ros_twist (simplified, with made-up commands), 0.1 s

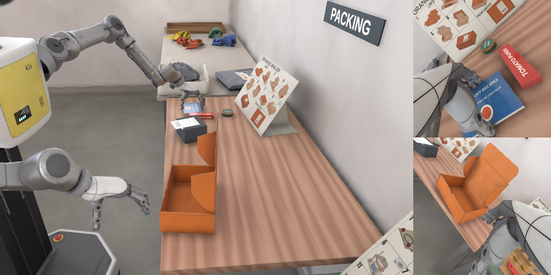R 522 -301 172, 7 5 -100, 81 57 9, 104, tips 9 -10 133, 25 113 135, 7 113 136, -12 113 132. L 549 695 15, 0 5 -100, -96 -26 -1, 91, tips 10 1 134, 25 -106 135, 6 -107 135, -11 -106 132. Base. Camera 807 -876 756, -10 86 -51, 99 12 1

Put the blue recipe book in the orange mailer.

right_twist: {linear: {x: 0.000, y: 0.000, z: 0.000}, angular: {x: 0.00, y: 0.00, z: 0.00}}
right_gripper: {position: 0.104}
right_thumb: {thumb_x: 0.000, thumb_y: 0.000, thumb_z: 0.000}
right_index: {index_x: 0.000, index_y: 0.000, index_z: 0.000}
right_middle: {middle_x: 0.000, middle_y: 0.000, middle_z: 0.000}
right_ring: {ring_x: 0.000, ring_y: 0.000, ring_z: 0.000}
left_twist: {linear: {x: 0.000, y: 0.001, z: 0.016}, angular: {x: 0.00, y: 0.00, z: 0.00}}
left_gripper: {position: 0.076}
left_thumb: {thumb_x: 0.000, thumb_y: 0.000, thumb_z: 0.000}
left_index: {index_x: 0.000, index_y: 0.000, index_z: 0.000}
left_middle: {middle_x: 0.000, middle_y: 0.000, middle_z: 0.000}
left_ring: {ring_x: 0.000, ring_y: 0.000, ring_z: 0.000}
cmd_vel: {linear: {x: 0.000, y: 0.000}, angular: {z: 0.00}}
